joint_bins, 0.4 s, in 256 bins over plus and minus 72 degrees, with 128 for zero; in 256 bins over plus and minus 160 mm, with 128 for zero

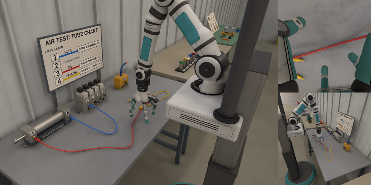R joints 3 36 135 0 9 -30, 404 -19 64, 0 0 -100, 89 45 0, 118, tips 0 -68 147, 113 -37 129, 39 54 147, -39 54 147, -113 -37 129. Torso joints 837. Base. Camera -104 882 771, 44 -75 -49, -85 -52 3

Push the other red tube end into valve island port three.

146 129 119 129 136 162 144 128 138 128 128 128 128 121 119 128 135 119 128 128 128 128 128 128 128 128
